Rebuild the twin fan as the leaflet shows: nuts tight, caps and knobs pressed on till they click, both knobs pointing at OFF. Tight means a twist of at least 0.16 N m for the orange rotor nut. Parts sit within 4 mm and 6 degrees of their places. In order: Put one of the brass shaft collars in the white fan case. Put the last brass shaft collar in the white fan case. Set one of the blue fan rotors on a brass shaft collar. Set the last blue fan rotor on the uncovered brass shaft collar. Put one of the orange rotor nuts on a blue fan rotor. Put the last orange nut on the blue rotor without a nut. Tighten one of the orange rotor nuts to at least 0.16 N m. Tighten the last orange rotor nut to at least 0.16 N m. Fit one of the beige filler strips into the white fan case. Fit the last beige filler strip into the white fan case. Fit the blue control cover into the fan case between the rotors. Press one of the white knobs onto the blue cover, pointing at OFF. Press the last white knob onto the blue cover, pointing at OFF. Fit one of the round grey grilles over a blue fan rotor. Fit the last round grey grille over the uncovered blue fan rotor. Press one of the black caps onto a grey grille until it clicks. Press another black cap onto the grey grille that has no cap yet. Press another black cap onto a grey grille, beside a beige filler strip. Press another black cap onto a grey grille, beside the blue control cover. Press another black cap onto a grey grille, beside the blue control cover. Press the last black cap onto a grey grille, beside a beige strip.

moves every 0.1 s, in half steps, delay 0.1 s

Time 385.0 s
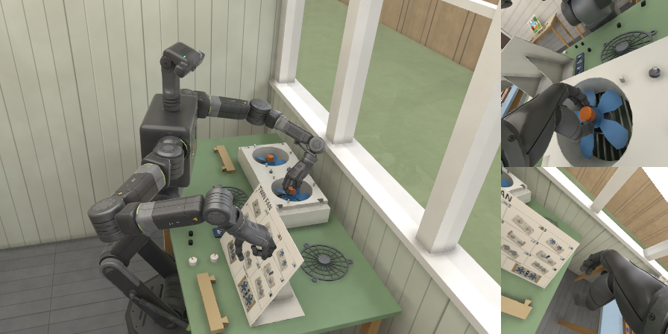C532 R508708478500600500597500523047t515516624i524577626m506577625r490540566l478539559e414684483 L560770645500600501573499569034t514477624i524428625m506429625r490457556l478458551e518704698

L498498501497386499500t501501500i499499500r500502506l501502505
L497496499497396499500r500502505l500501503
L499496498497404499500r500500504l500500503e466466560
L500498500497416499500r500500502l500500502
L501498502497426499500r500500502e490448524
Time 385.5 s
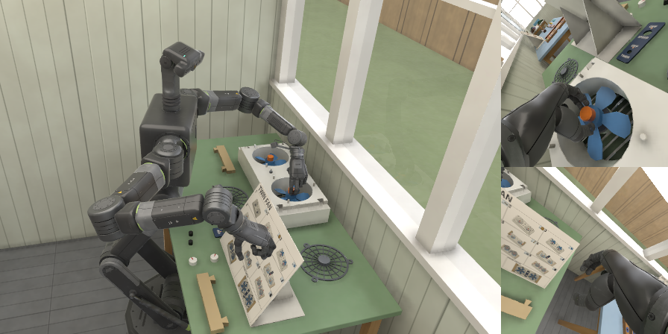C532 R508708478500600500597500523047t515516624i524577626m506577625r490540566l478539559e414684483 L560770645500600501489499599036t515479624i523427625m506428625r490459563l478460557e507701720

L499500503498436501500
L498498501498438501500r500500501l501500501e492484512
L496498500500436500500r500500501e486526512
L498500501500432500500l500501501e481556512
L503498501500428500500l500501501e482574503
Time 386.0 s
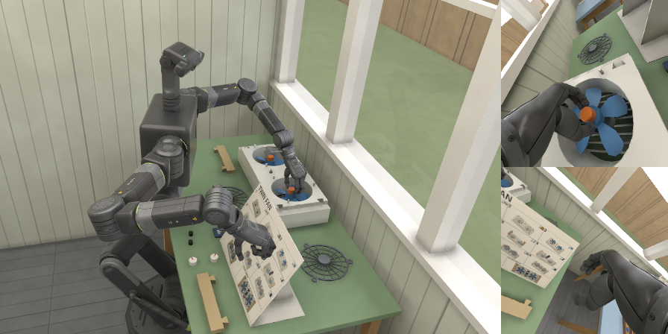C532 R508708478500600500597500523047t515516624i524577626m506577625r490540566l478539559e413684483 L559770644500600500437500577036t515479624i523427625m506428625r490459566l479460559e505695725

L503500503500416500500e488584488
L503500503500402500500
L503500501501388497500
L502498499501386497500
L500498500502412499500
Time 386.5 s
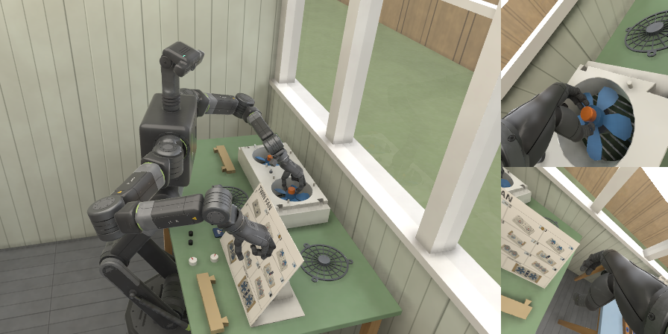C532 R508708478500600500597500523047t515516624i524577626m506577625r490540566l478539559e413684483 L560770645500600500401500512036t515479624i523427625m506428625r490460566l479461560e504712721

L501500502502454499500
hold
hold
hold
Lt500498500i500502500m500502500
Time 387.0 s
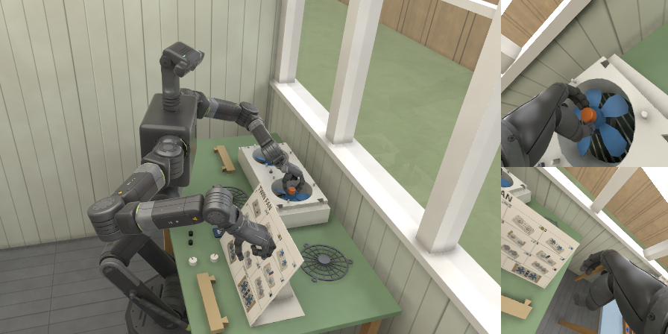C532 R508708478500600500597500523047t515516624i524577626m506577625r490540566l478539559e413684483 L560770645501600500404501473036t515479624i523427625m506428625r490460566l479461560e507717713

L500498500499500503500t500496500i500504500m500504500
hold
Lt500497500i500504500m500504500
L499500503t500497500i500504500m500504500
L499500503500508500500t500502500e500490506
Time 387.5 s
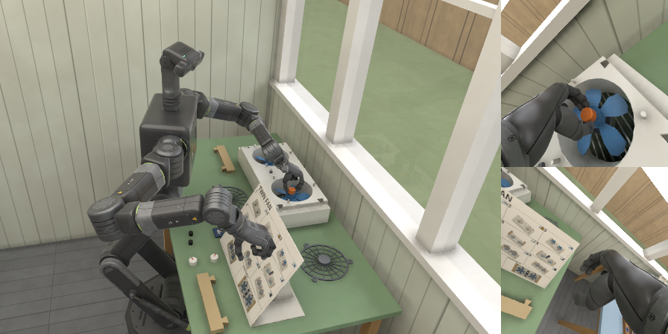C532 R508708478500600500597500523047t515516624i524577626m506577625r490540566l478539559e413684483 L560770644500600500404500473028t515476624i523432625m506432625r490460566l479461560e508717712

L499500503500544500500t500495500i500501500m500501500e488478533
L501500502500584500500t501482495i499507498m500506497r500500498l501499498
L499500503500608500500t503471490i498513496m500512495r500500497
L498500501498612501500t503472489i498514495m500513494r500500497l501500497e475452554
L498500501498602501500t502473490i498516495m499513495r500500497l500500497e488444538
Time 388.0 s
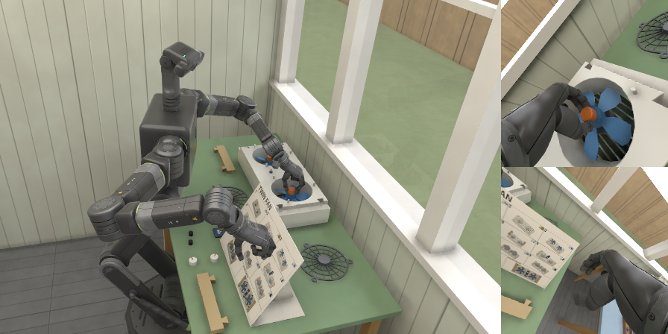C532 R508708478500600500597500523047t515516624i524577626m506577625r490540566l478539559e413684483 L560770645500600501402499519023t516472624i523433625m506435624r490460564l479460558e503712721

L498498501498588501500t502475491r500500497
L498498501498578501500t502476492i499515496r500500497l500500498
L499500503498574501500t502478493i499513496m500512496r500500497l501499498
L499498503500572500500t502480494i498512497m501510497l501499498
L499498503500572500500t501483495i498510497m501508497r500499497l500499498
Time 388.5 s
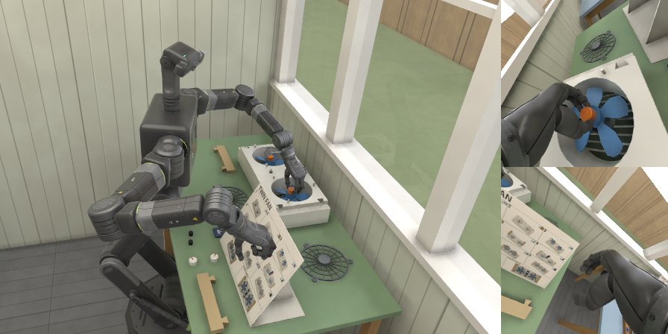C532 R508708478500600500597500523047t515516624i524577626m506577625r490540566l478539559e413684483 L560770644500600501442499581022t515472624i524433625m505435624r490460560l479460554e503702726

L499500503500578500500t501485496i498509498l500500498e521512472
L499500503498584501500t501487496m500507497l500499498
L499498503500592500500i499509498m500507498r499499499l500499499
L499500503500602500500t501486496
L499500503500610500500t501484496i499511497m500508497r500499499e552506407
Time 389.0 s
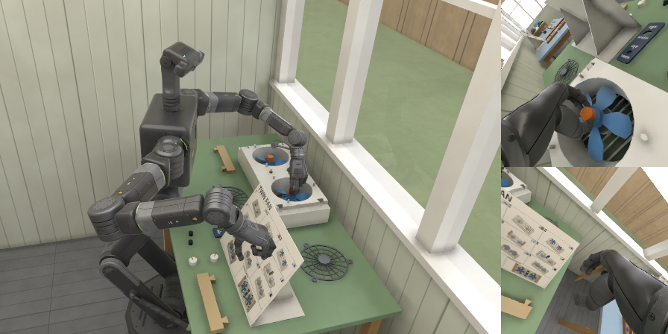C532 R508708478500600500597500523047t515516624i524577626m506577625r490540566l478539559e413684483 L560770644500600500506500600023t515472624i524433625m506435625r490459557l479459551e508705718

L497500503500614500500m500509497r500498499
L497500503502616499500
L497500503502616499500t502485495i498510497m500508497
L500498504503602501500t503485496i498509498e530486396
L500498504503562501500
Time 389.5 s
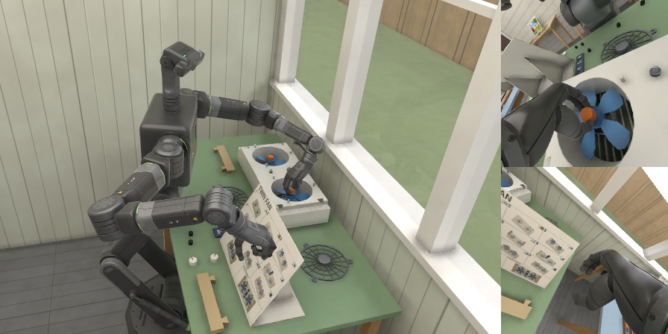C532 R508708478500600500597500523047t515516624i524577626m506577625r490540566l478539559e413684483 L560770644501600499580500560023t514473624i524434625m506435625r490457556l478458551e520706693

L500498504502522499500t503483495
L499498507500504500500
hold
hold
L500498504t502486496i499508498m500506498
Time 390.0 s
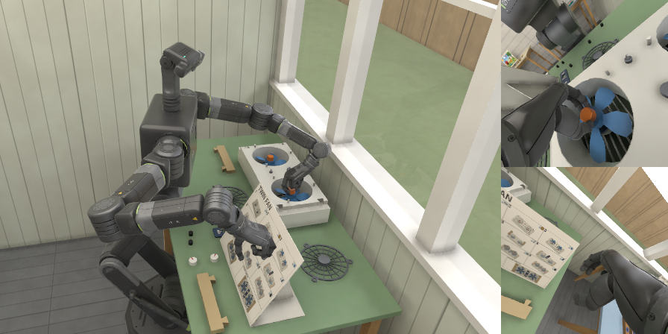C532 R508708478500600500597500523047t515516624i524577626m506577625r490540566l478539559e413684483 L560770644500600499597501526023t514473624i523434625m506435625r490457556l478458551e522705685

Lt501494499i500504499m500503499
Lt500501500i500499500m500499500
L500498504501492497500t500501500
L500500504501454497500t500501500i500498500m500498500
L500500504499414498500t500502500i500498500m500498500e479506585
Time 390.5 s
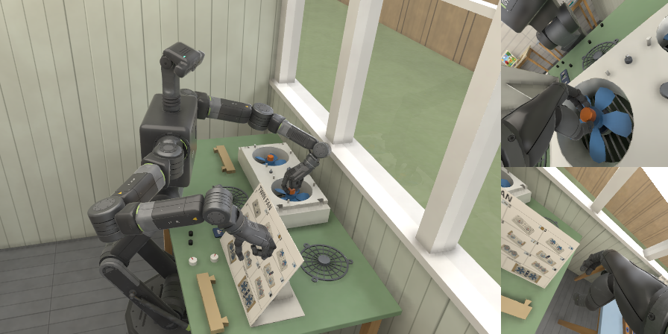C532 R508708478500600500597500523047t515516624i524577626m506577625r490540566l478539559e414684483 L560770644500600500597500526026t514474624i523432626m506434625r490457556l478458551e522705685

L500500504498390501500t500504500i500496500m500497500
L499496503498386501500t501504500i500496500m500495500r500502503l500501501
L498496501497382499500m501495500r500504505l501502505e449502612
L499496498497384499500m501496500r500501505l500501504
L499496498497392499500m501499500r500500503l500501502
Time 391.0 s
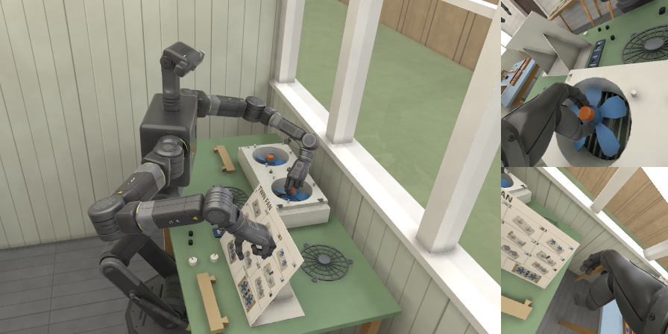C532 R508708478500600500597500523047t515516624i524577626m506577625r490540566l478539559e414684483 L560771645500600502543498590036t515478624i523427626m506427625r490459559l478460553e513706709

L499496498497400499500m500501500r500500502l500500502e461470568
L500496500497410499500r500500502
L500496500497420499500r500500502
L497496499497428499500r500500502l500500502
L497496499497432499500r500500502e485498517
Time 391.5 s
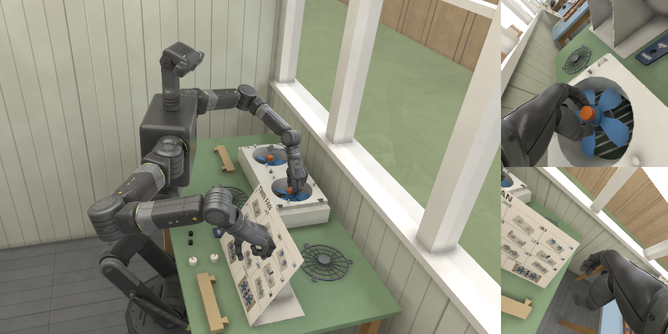C532 R508708478500600500597500523047t515516624i524577626m506577625r490540566l478539559e414684483 L560771645499600502464498593037t515479624i523427626m506427625r490459563l478460557e505700723

L497498499497430499500r500500502e481534512
L500500500500426500500l501500501e480564504
L501500502500420500500e482582492
L503498503499406498500l501501501
L503498503499392498500
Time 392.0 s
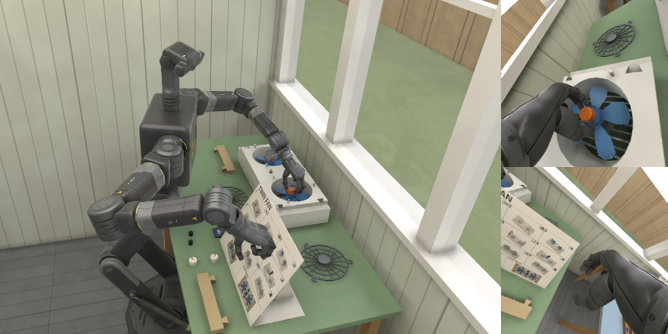C532 R508708478500600500597500523047t515516624i524577626m506577625r490540566l478539559e413684483 L559770644499600501417499555037t515479624i523427626m506427625r490459566l479460559e501708725

L503496501501386497500
L501500502502394499500
L501500502502432499500
hold
hold
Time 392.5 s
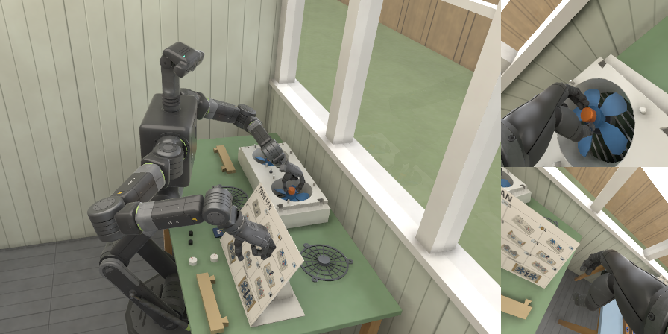C532 R508708477500600500597500523047t515516624i524577626m506577625r490540566l478539559e414684483 L560770644500600499403500475037t515479624i523427626m506427625r490459566l479461560e506720713

L499500503
Li500501500
Lt500496500i500506500m500505500
hold
Lt500496500i500506500m500505500
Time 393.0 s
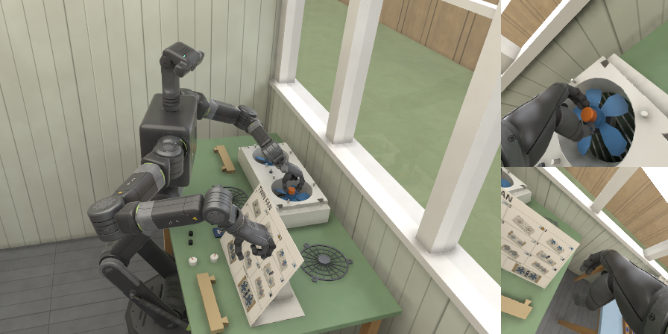C532 R508708478500600500597500523047t515516624i524577626m506577625r490540566l478539559e414684483 L560770645500600500404500473034t515478624i524429626m506428625r490459566l479461560e506721712

Lt500496500i500504500m500505500
Lt500501500i500502499m500501500
Lt501488497i499507498m500505498r500500499l500500499
L499500503501526502500t502477493i498513496m499509496r500500497l500500497
L499500503501570502500t503472490i498515495m499511495
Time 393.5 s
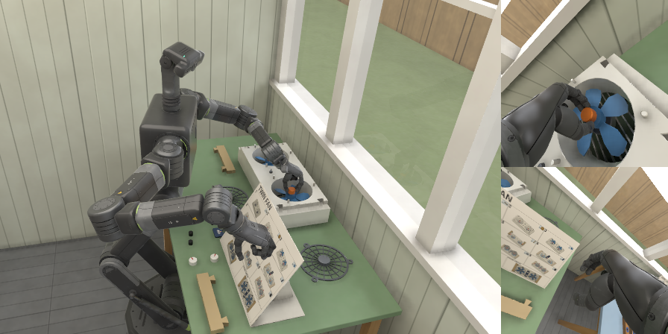C532 R508708478500600500597500523047t515516624i524577626m506577625r490540566l478539559e414684483 L560770645500600500404500473026t515475624i524434625m506434625r490459566l479461559e506721712

L499500503498602501500t502475491r500500497l501500497e467460570
L499500503498614501500t502476492i498516496r500500497
L499500503498608501500m500509497l501499498e484444546
L499500503498596501500t502479493i498516495r500500497l500500498
L499500503498584501500t502482495i498513496m501507498l500500498
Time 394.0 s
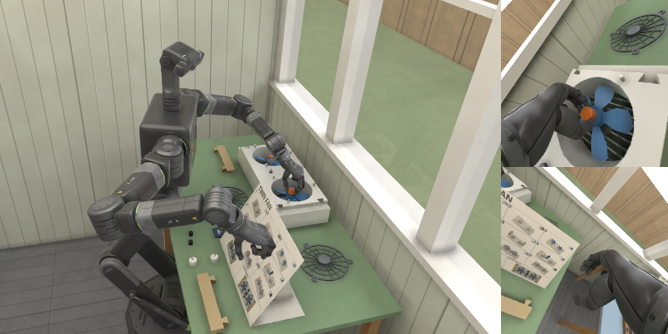C532 R508708478500600500597500523047t515516624i524577626m506577625r490540566l478539559e413684483 L560770645500600501412499548022t515472624i524433626m505436624r490460561l479461555e501712725

L499500503498578501500t501485496i498512497m501506498r500499497l500500498
L499500503500576500500t501486496i498510497m501505498l500499498
L499500503500576500500t501487497m500505499
L497500503500582500500t501488497r499499498l500499499e524506470
L497500503499590503500i499511497l500499499
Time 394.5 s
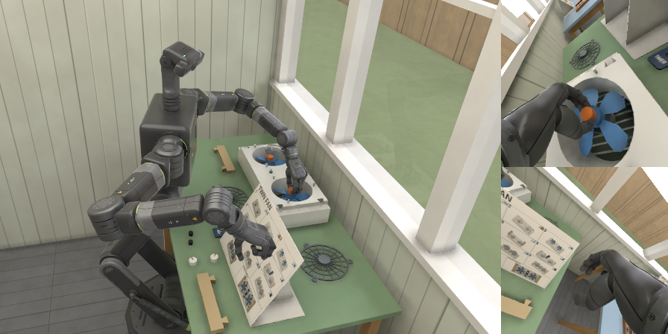C532 R508708478500600500597500523047t515516624i524577626m506577625r490540566l478539559e413684483 L560770644500600501456499590023t515472624i524433626m506435624r490459558l479460552e503706724

L499500503501598502500r500499499
L500500504501606502500t502488497m500506498r500499499l500499499e549508421
L498500505500612500500
L498500505500614500500
L498500505501614502500e550488386
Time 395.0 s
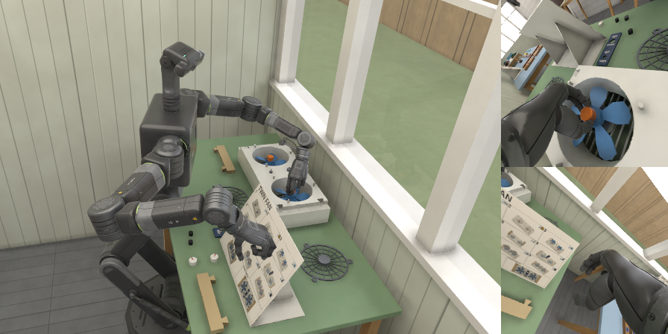C532 R508708478500600500597500523047t515516624i524577626m506577625r490540566l478539559e413684483 L560770644501600500544499590023t514472624i524433626m506435625r490457556l478458551e513709709

L500500504503614501500
L500500504503598501500
L500498504502558499500
L498498505500522500500
hold
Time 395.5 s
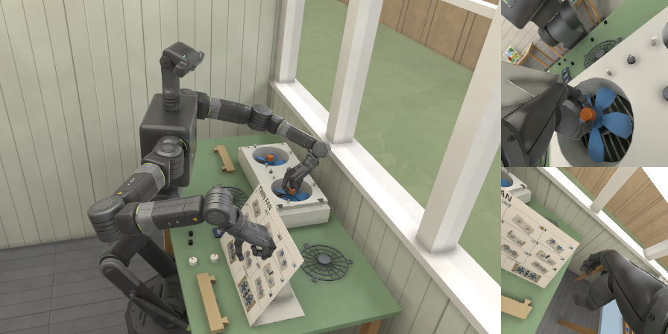C532 R508708477500600500597500523047t515516624i524577626m506577625r490540566l478539559e413684483 L560770644500600500595500530023t514473624i524434626m506435625r490457556l478458550e521706685

Lt504488497m500504499
Lt504489498i499508498
L500500504t502495499i499503499m500502499
L500500504502498499500t500501500i500499500m500500499
Lt500501500i500499500m500499500
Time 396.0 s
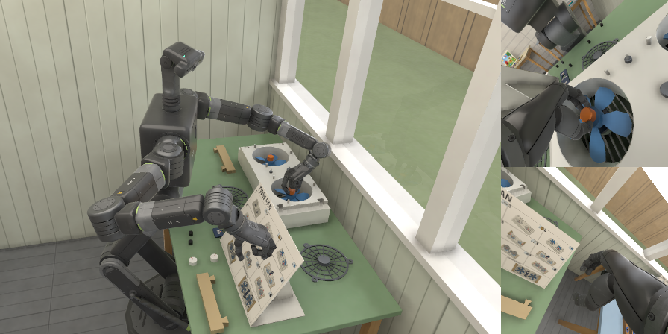C532 R508708478500600500597500523047t515516624i524577626m506577625r490540566l478539559e413684483 L560770644500600500597500526024t513473624i524434626m506435625r490457556l478458550e521706685

L500500504500496500500t500502500i500499500m500498500
L500500504499464498500t500502500i500498500m500498500
L499500503499422498500t500504500i500495500m500495500r500500501e482506577
L499498503499394498500t501504500i500495500m501495500r500501502l500501501
L498496501498384501500t502503500m501496500r500502506l501502505
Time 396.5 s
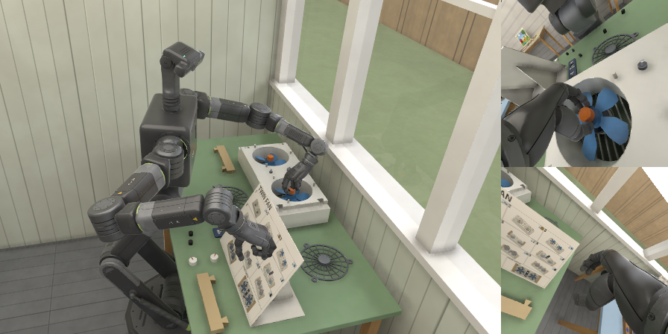C532 R508708478500600500597500523047t515516624i524577626m506577625r490540566l478539559e413684483 L560771645501600501583499556033t513477624i524429626m506430625r490457556l478458551e520707692

L499496498497384499500r500501504l500501504e449508610
L499496498497382499500r500501506l501501506
L499496498497388499500r500501505
L497496499496396500500l501501504e455482573
L497496499496406500500r500500502
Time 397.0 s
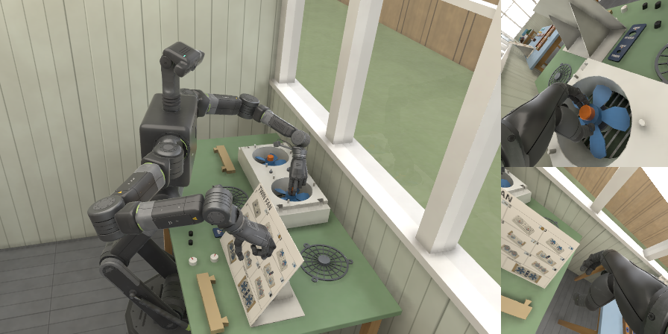C532 R508708478500600500597500523047t515516624i524577626m506577625r490540566l478539559e414684483 L560771645500600502502498600037t515479624i524427626m507427625r490460565l479461558e508708717

L499494498497414499500l500500501
L498498496497422499500
L498498496497424499500e479518517
L497498499497422499500e473556509
L501498502499418498500e474582494
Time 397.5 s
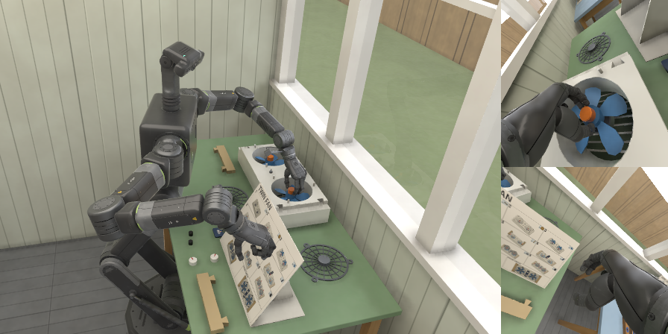C532 R508708478500600500597500523047t515516624i524577626m506577625r490540566l478539559e413684483 L559771644499600501437499577038t515479624i524427626m507427625r490460566l479461559e502705726

L503498503499406498500e484580478
L503498503500396500500
L503498501500388500500
L502498499502384499500
L500500500502410499500
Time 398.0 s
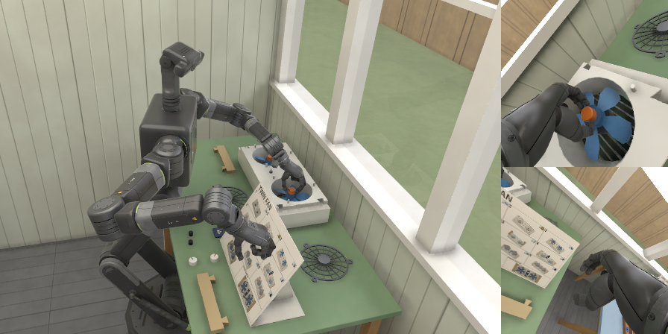C532 R508708478500600500597500523047t515516624i524577626m506577625r490540566l478539559e414684483 L560770645499600499400499503038t515479624i524427626m507427625r490460566l479461559e500722720

L499500503502454499500
L500500504
hold
hold
Lt500497500i500504499m500503500
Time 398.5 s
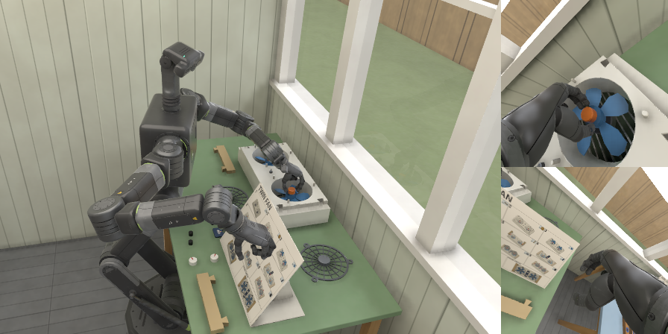C532 R508708478500600500597500523047t515516624i524577626m506577625r490540566l478539559e414684483 L560770645500600500404500473038t515479624i524427626m507427625r490460566l479461559e503727711

Lt500496500i500506499m500504500
Lt500496500i500505500m500504500
Lt500496500i500503500m500504500
Lt500497500i500504500m500504500
L501500502500508500500t500499500m500504500
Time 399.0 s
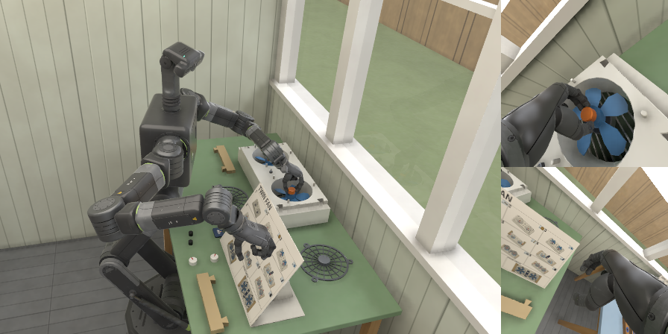C532 R508708478500600500597500523047t515516624i524577626m506577625r490540566l478539559e414684483 L560770645500600500404500473028t515475624i524432625m507431625r490460566l479461559e503727711

L501500502500544500500t501489498i499505499m500504499r500500499l500500499
L499500503501584502500t502477493i498510497m499508496r500500497l500500497e477462564
L499500503498608501500t503475491i498512496m499509496l501500497
L499500503498612501500t502477492r500500497
L499500503498606501500t502476492i498515496m500510497r500500497l501499498e493440544
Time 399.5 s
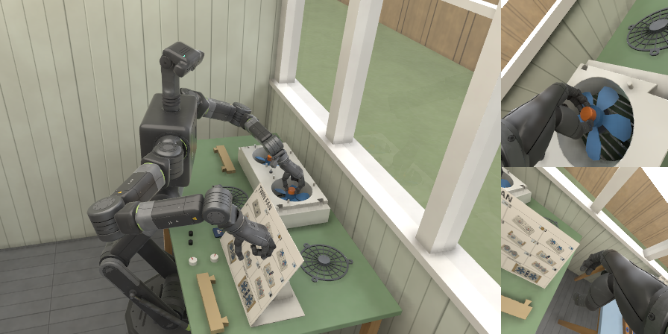C532 R508708478500600500597500523047t515516624i524577626m506577625r490540566l478539559e413684483 L560771645499600501404499529022t515471624i524433625m506435624r490460563l479461557e500721720

L498500501498598501500t502478493l501500498e515422524
L499500503498588501500t502479493i498514496r500500497l500500498e525416509
L499500503498580501500t502482495i499512497m500509497l500500498
L500500504500574500500t502484495i499510497m500507497r500499497l500500498
L499500503500578500500t502486496i499509498m500506498l500499498
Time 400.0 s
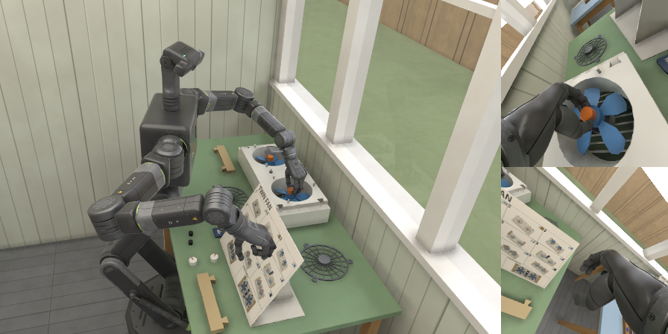C532 R508708477500600500597500523047t515516624i524577626m506577625r490540566l478539559e413684483 L560771644500600501452499588022t514472624i524433625m506435625r490460559l479460553e502705726

L499500503501586502500t502487497
L499500503499594503500t502488497m500505498r499499499l500499499
L499500503498602501500i498510497l500499499e545510431
L497500503500610500500r500499499
L497500503502614499500
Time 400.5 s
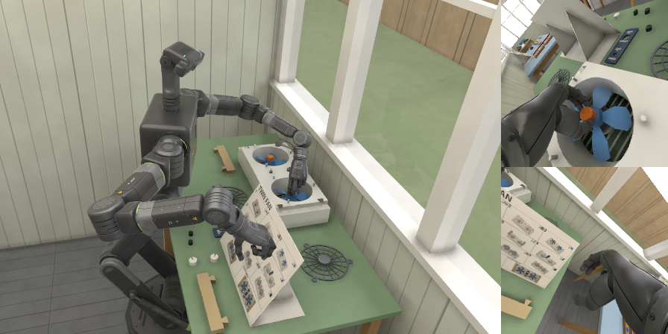C532 R508708478500600500597500523047t515516624i524577626m506577625r490540566l478539559e413684483 L560771644500600500528500596023t514472624i524433625m506435625r490459557l478459551e509709715

L497500503502616499500t501491498i499508498m500504499r500499499
L498500505500616500500t502489497e545484386
L498498505500610500500t502487497i499509498m500505499
L500498504503574501500t503485496i499510498m500506498r500499500
L500498504503534501500t503486496
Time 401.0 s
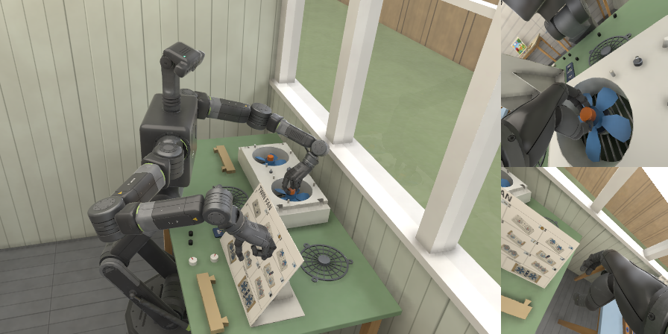C532 R508708477500600500597500523047t515516624i524577626m506577625r490540566l478539559e413684483 L560771644500600499594500533023t514473624i524434625m505435625r490458556l478459551e520707689

Lt502489497i499507498m501503499
Lt502488497i499508498m501504499
Lt503487497
Lt502493499i499504499m500503499
Lt501499500i500501500m500501500
Lt500501500i500499500m500499500
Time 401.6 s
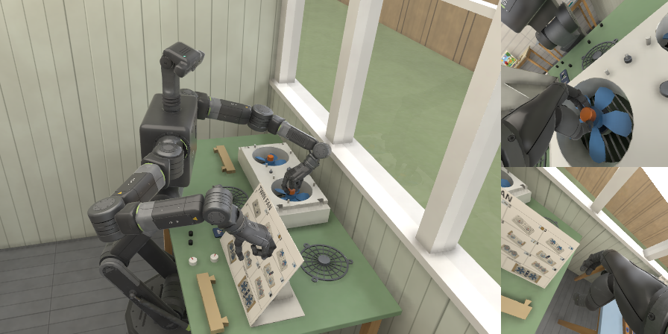C532 R508708478500600500597500523047t515516624i524577626m506577625r490540566l478539559e413684483 L560771644500600500597500526024t513473624i524434626m506435625r490457556l478459551e522706684

L500500504499498498500t501501500i500498500m500498500
L500500504499478498500t501502500i500498500m500498500
L500500504499438498500t501502500i500497500m500498500
L499500503500404500500t501505500i500495500m500495500r500501502l500501502e472510594
L499498503500388500500t501503500r500500504l500502505
